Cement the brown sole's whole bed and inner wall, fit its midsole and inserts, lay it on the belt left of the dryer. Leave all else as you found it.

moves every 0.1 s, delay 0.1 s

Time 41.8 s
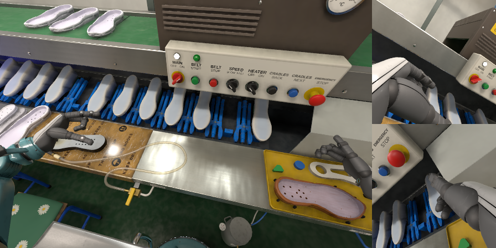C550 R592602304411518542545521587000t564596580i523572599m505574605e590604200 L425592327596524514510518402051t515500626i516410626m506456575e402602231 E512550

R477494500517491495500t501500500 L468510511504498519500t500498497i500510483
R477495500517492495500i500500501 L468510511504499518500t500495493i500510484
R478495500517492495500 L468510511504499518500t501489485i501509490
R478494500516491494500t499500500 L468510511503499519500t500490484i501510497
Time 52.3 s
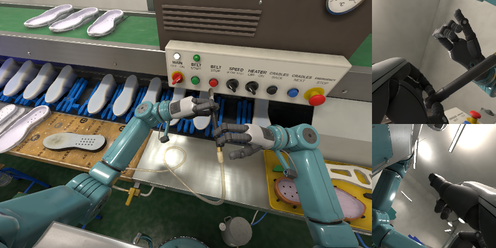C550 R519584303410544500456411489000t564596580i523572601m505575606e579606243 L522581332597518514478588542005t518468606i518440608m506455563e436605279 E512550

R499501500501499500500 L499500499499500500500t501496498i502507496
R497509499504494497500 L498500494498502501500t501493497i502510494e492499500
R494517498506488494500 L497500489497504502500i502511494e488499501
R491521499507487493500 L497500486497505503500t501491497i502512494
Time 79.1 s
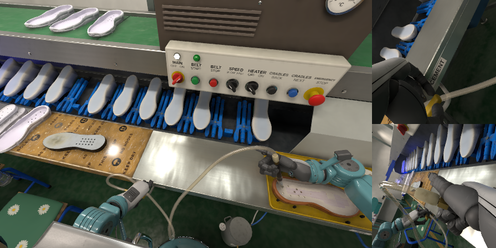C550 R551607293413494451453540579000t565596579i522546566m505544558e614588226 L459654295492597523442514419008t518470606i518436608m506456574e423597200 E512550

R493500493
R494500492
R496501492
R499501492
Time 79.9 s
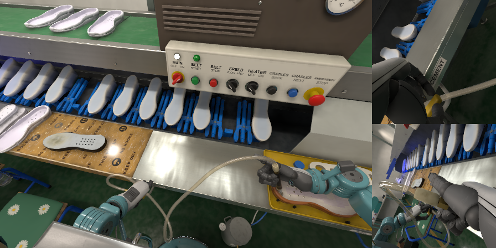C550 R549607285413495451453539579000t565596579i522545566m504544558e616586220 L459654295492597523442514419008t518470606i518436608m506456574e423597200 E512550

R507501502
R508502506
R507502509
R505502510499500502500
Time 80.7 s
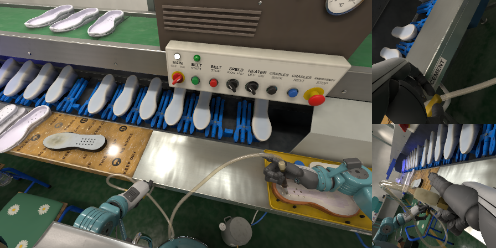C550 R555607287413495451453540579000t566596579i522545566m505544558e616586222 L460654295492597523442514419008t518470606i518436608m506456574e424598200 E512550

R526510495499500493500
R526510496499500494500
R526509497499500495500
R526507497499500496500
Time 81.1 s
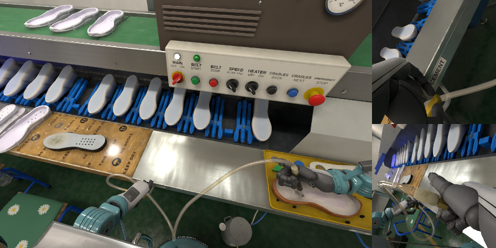C550 R565611285413503451458545578000t566596579i522545566m504544558e620582220 L459654295492597523442514419008t518470606i518436608m506456574e423597200 E512550

R527505496499501498500
R527503495
R526502494
R526502494e504493501
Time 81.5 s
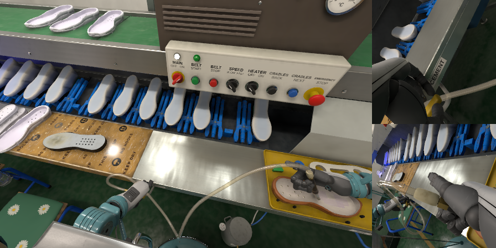C550 R578613283413507452460548578000t566596579i522545566m504544558e622578219 L459654295492597523442514419008t518470606i518436608m506456574e423597200 E512550

R527502494
R527502494
R526501495
R526501495
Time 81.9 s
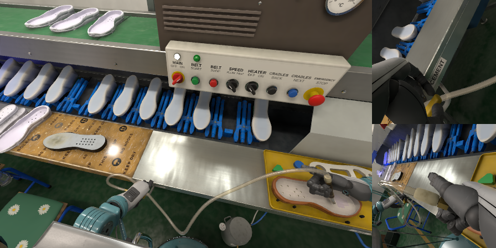C550 R589614280413507452461548578000t566596579i522545566m504544558e623576219 L460654295492597523442514419008t518470606i518436608m506456574e423598200 E512550

R525499495
R522495496
R515486501
R506473508
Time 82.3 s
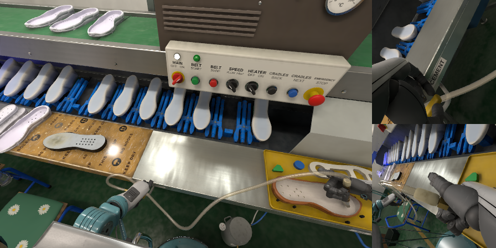C550 R597613278413507452460548578000t566596579i522545566m504544558e624575220 L459654295492597523442514419008t518470606i518436608m506456574e423598200 E512550

R499463513500499500500
R496459516
R496467514
R498483508
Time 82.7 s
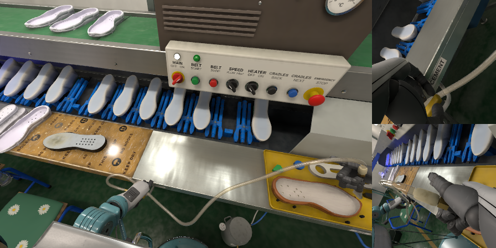C550 R598599282413507451460548578000t566596579i522545566m504544558e626570221 L459654295492597523442514419008t518470606i518436608m506456574e423597200 E512550

hold
hold
hold
hold
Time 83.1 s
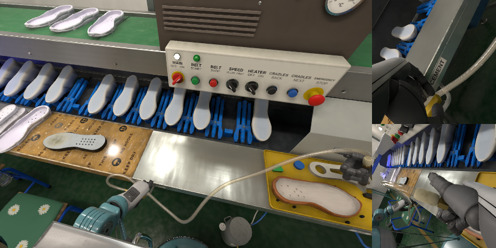C550 R598595283413507451460548578000t566596579i522545566m504544558e627569222 L459654295492597523442514419008t518470606i518436608m506456574e423598200 E512550

hold
hold
hold
hold
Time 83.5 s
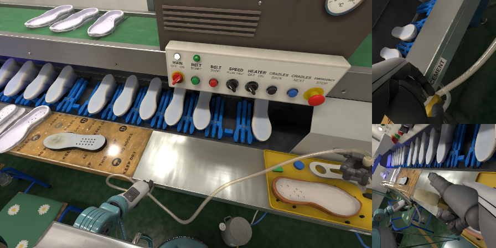C550 R598595283413507451460548578000t566596579i522545566m504544558e627569222 L459654295492597523442514419008t518470606i518436608m506456574e423598200 E512550

hold
hold
hold
L497499501500507502500e476500510
L495499496499514503500
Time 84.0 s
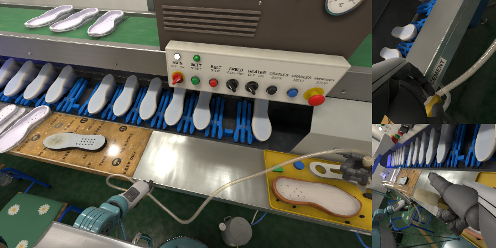C550 R598595283413507451460548578000t566596579i522545566m504544558e627569222 L459654295492597523442514419008t518470606i518436608m506456574e423598200 E512550

L493500494499517504500
L493499493499517504500
L493499492499517504500t499499499
L492500492498517504500t500504501
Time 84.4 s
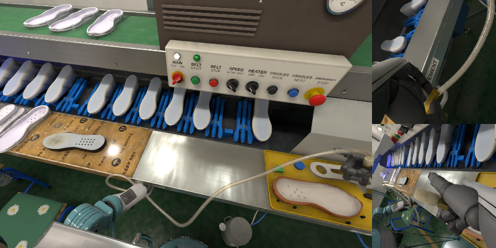C550 R598595283413507451460548578000t566596579i522545566m504544558e626569221 L457653292492597524424510436003t516463605i517432609m506456574e403594208 E512550

L491501492498518504500t501506502i501506498
L490501491498518504500t502506502i502510497
L490502491498518504500t501504501i502513496
L488502492498518504500i503515494
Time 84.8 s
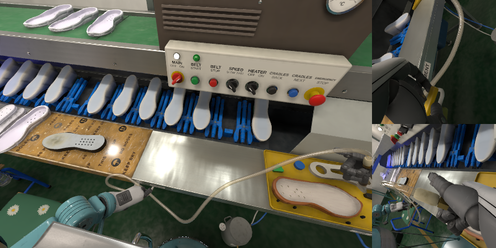C550 R598595283413506451460548578000t566596579i522545566m504544558e626569221 L454653290493597525410505456012t517469607i516427611m506456574e388588219 E512550

L487503494498518504500i503517494
L486503496498518504500i503518493
L486502497498518504500i503518493
L485502499499518505500i503517493
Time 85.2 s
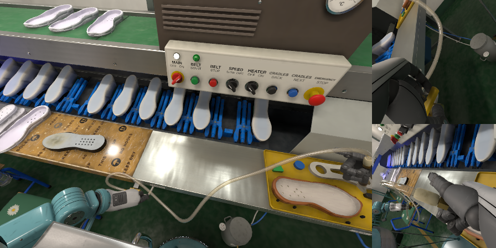C550 R598595283413506451460548578000t566596579i522545566m504544558e626569221 L452653289495597524402500480011t517470607i517431609m506456574e377580234 E512550

L485502501499518505500i503517493
L484502503499518504500i503516493
L484502505499517504500
L485502506499516505500i502514493
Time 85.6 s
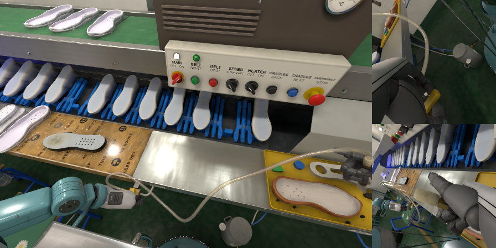C550 R598595283413506451460548578000t566596579i522545566m504544558e626569221 L449653289495597524400495502009t517470607i518435608m506456574e373574245 E512550

L488502506500511504500
Li502513493
hold
hold
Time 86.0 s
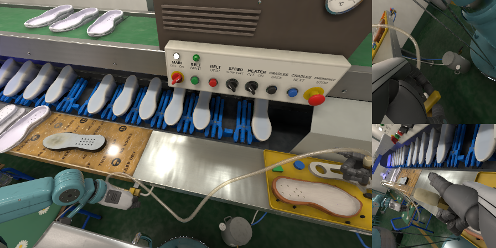C550 R598595283413506451460548578000t566596579i522545566m504544558e626569222 L447653289495597524402491517009t517470607i518436608m506456574e372571252 E512550

hold
R485500504507499501500 L496502503501493499500t500504500i501509494
R471502507515498503500 L500501501501487498500i500508494
R464503509519497504500e495511498 L501499500501487498500i500507495
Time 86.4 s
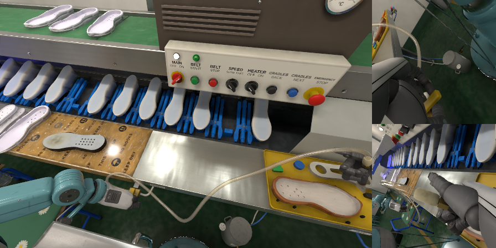C550 R594595284414509450458542580000t566596579i522545566m504544558e625571221 L447653289495597524401492511010t517472607i519437607m506456574e372572248 E512550

R464503509519497504500 L502495499501491498500i500505496
R465503508519497503500 L501492498500495499500t500501500i500504498
R465503508519498503500 L500490498i499501499
R466503509518498504500 L500490498i499495503
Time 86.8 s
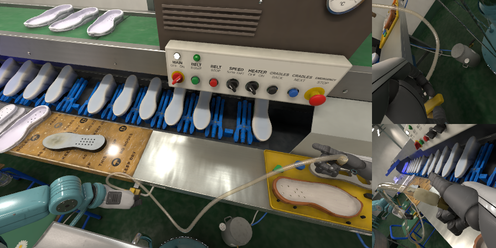C550 R579597288415519450453516587000t566596579i522545566m504544558e622577221 L448651288494597524400494500010t517474607i519441603m506456574e372571245 E512550

R466503508518498504500 L501490498i498492504
R466503508519497504500 L500490499i499493504
R465503508519497503500 L499490501
R465504508519498503500 L493487509499501499500
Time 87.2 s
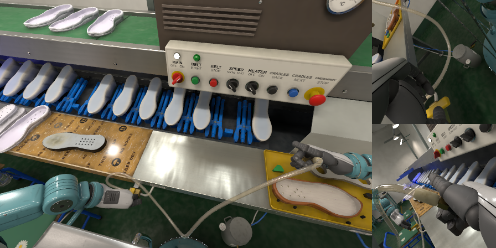C550 R567598291416526453449493586000t566596579i522545566m504544558e618583223 L448647288494597524400494500014t517474607i517434607m506456574e371569245 E512550

R466503508518498504500 L488483517497503498500i500499500
R466503508518497504500 L485481523496504497500
R466503508519497503500e481515512 L484481526496504498500
R466504507519497503500e481514512 L483482527496504498500
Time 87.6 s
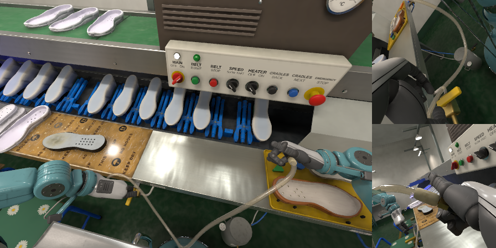C550 R550600295416535458447465577000t566596579i522545566m504544558e608593228 L443640295498598520400497504015t517474607i517432608m506456574e368554259 E512550

R466504507519497504500 L485482526496504498500t500502500i500498500
R465504508518497504500 L488481526496504497500
R466503508518498503500 L493480527496504498500
R466503507518498503500 L503476532494505499500e510545499
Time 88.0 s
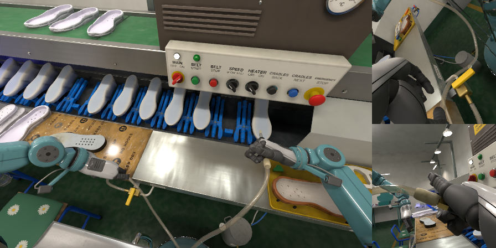C550 R538602298416541464446445564000t566596579i522545566m504544558e601598232 L438633305501599516400500510017t517476607i517431608m506456574e368549262 E512550

R466503507519497503500 L512471536492505501500e522567508
R466504508519497503500 L521469537492506502500e535565527
R466504508518497504500 L527469533492506502500e538544541
R466504507518497504500 L528472524496505496500e530524535
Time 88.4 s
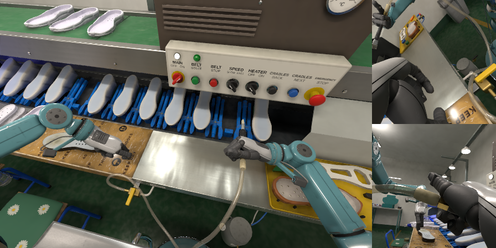C550 R523604302416546473446428544000t566596579i522545566m504544558e591603238 L442622319502600506401501517018t517476607i517430608m506456574e376571267 E512550

R466503507519498503500 L526476516500504490500e518512519
R467503507519498503500 L524480510502502485500
R469502507518497503500 L524481507503501482500
R474498507518497503500 L525483504504501481500
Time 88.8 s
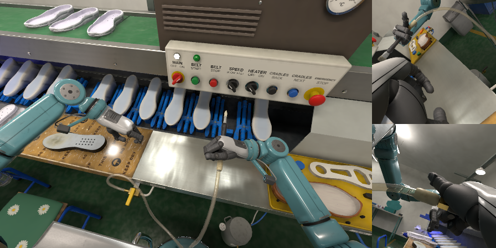C550 R509605305414548482449416521000t566596579i522545566m504544558e579606244 L454611326514599502404513523018t517476607i517430608m506456574e386579277 E512550

R478491508519497503500 L526483502505501480500
R487481507519497503500e494494516 L527484501504501480500
R495474507517498503500e506490517 L527484501504501481500
R500481505511499502500e509492511 L528484502504501481500
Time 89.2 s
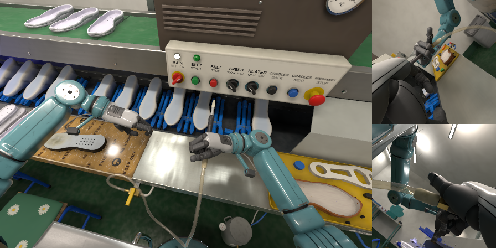C550 R499602309412547491453412495000t566596579i522545566m504544558e572604251 L466604328542591507411539526018t517476607i517430608m506456574e390585276 E512550

L528483502504501481500
L528484502504501481500
L528484501504501481500
L528484501504501481500
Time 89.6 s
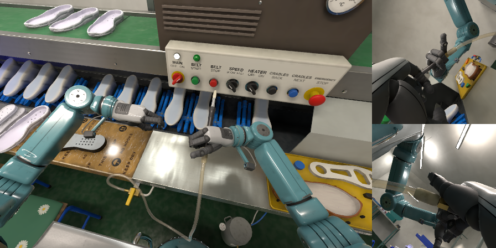C550 R499597310412546495455412485000t566596579i522545566m504544558e575602254 L479596329565575511425560530018t517476607i517430608m506456574e398592275 E512550

L528485502504500481500
L529485502504501481500
L529485501504501481500
L529485502504501481500
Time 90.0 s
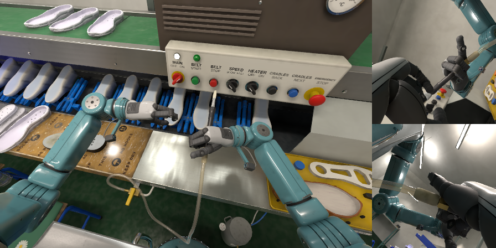C550 R499597310412546495455412486000t566596579i522545566m504544558e575602254 L493588329585551514448578535018t517476607i517430608m506456574e413602274 E512550

L529485502504501481500
L529484502504501481500
L527486502503501482500
L518491501502500489500
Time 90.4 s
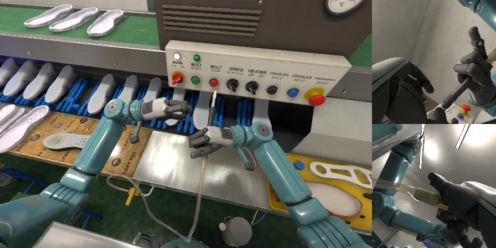C550 R499597310412546495455412486000t566596579i522545566m504544558e575602254 L504581330595528514468586540018t517476607i517430608m506456574e425606274 E512550

L507497500501500496500
hold
hold
hold
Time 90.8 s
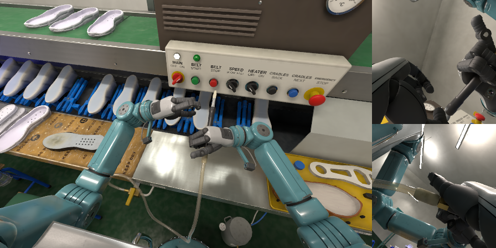C550 R499597310412546495455412486000t566596579i522545566m504544558e575602254 L509579330597518514477588541018t517476607i517430608m506456574e431607274 E512550

hold
hold
R500499499
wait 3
L511501501
L522503502t500499500e507498507
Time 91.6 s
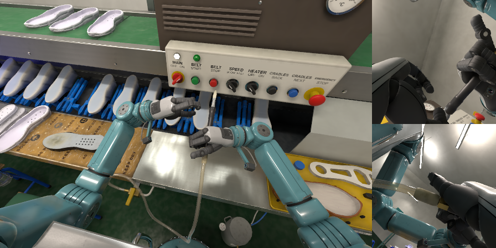C550 R499597310412546495455412486000t566596579i522545566m504544558e575602253 L509579330597518514477588541018t517476607i517430608m506456574e431607274 E512550

L524503502t500497499i500503499e503496510
L519504503t500498500i500502500e500495509
L516503503t500496499i500504499m500500499e503496508
L514503502t499500500i499500500m500500501e504497507
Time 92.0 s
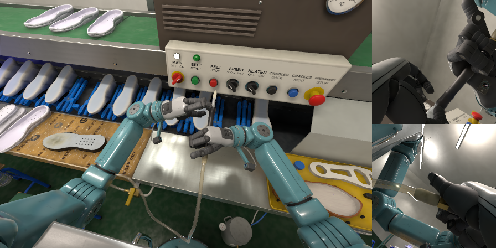C550 R499597310412546495455412486000t566596579i522545566m504544558e575602253 L518580331597518514477588541015t517474606i517432607m506456574e433606277 E512550

L509502501t500501500i500499500e502498504
Lm500500501e500499502
L500500500
Lt500498500i500503500
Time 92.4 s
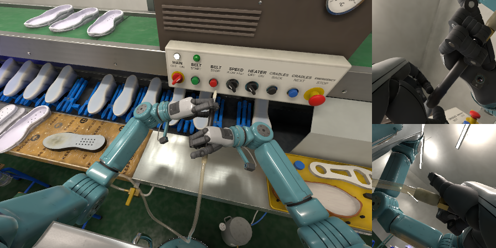C550 R499597310412546495455412486000t566596579i522545566m504544558e575602253 L522581332597518514477588541015t517474606i517432607m506456575e434605279 E512550

Lt500495500i500505500
hold
Li500505500
Lt500498500i500505500
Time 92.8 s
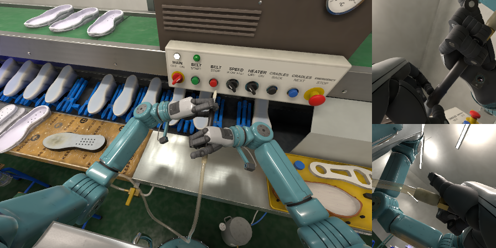C550 R499597310412546495455412486000t566596579i522545566m504544558e575602253 L522581332597518514477588541010t517471606i518436608m506456575e434605279 E512550

Li500505500
Lt500501499i500501499
Lt500497498i501505497m500500497
Lt501492496i502508495
Lt501490496i502509495m500500497
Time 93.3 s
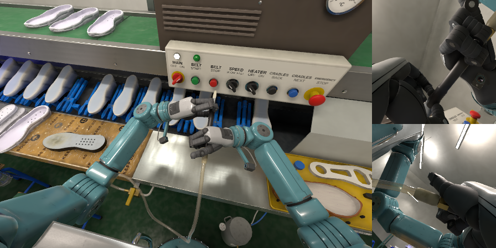C550 R499597310412546495455412486000t566596579i522545566m504544558e575603253 L522581332597518514477588541006t517469606i518440607m506456573e434605279 E512550

Lt501490496i502511495m500500497
Lt501490496m500500497
Lm500500497
Lm500500497
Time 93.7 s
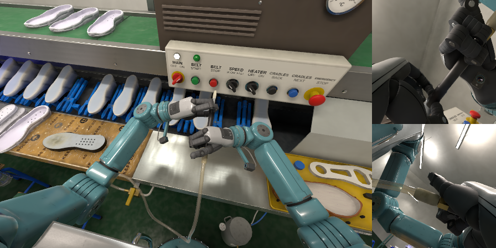C550 R499597310412546495455412486000t566596579i522545566m504544558e575603253 L522581332597518514477588541004t518467606i518440608m507456569e434605279 E512550

hold
Lm500500497
Ri500501498m501502498
Ri500504514m501502518 Lm500500497
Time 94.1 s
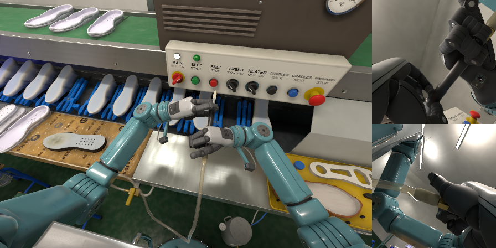C550 R499597310412546495455412486000t566596579i522545566m504544558e575603253 L522581332597518514477588541004t517467606i518440608m507456566e434605279 E512550

Ri500515527m501519542
Ri501525531m500527543 L500500500500500499500
Ri501523521m500526529 Lm500499499
Rm500515511
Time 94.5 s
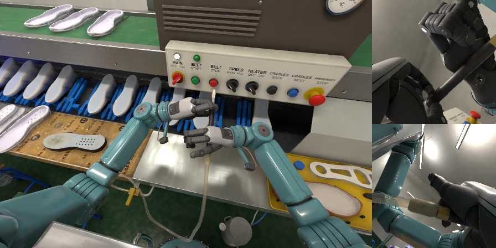C550 R499597310412547495455412486000t565596580i522562596m505562600e575602253 L522581332597518514478588542004t517467606i518440608m507456564e434605279 E512550

Ri500506503m500509504
hold
R505495497
R515487493
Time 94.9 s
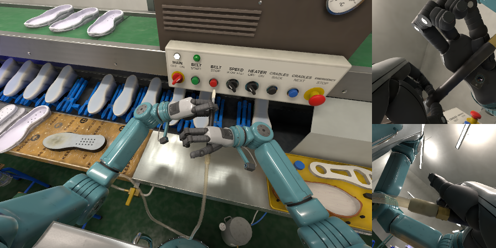C550 R499596310412547495455412486000t565596580i523572601m505574607e575602253 L522581332597517514478588542004t517467606i518440608m507455563e434605279 E512550

R522481490
R524479488
R524478488
R524478489
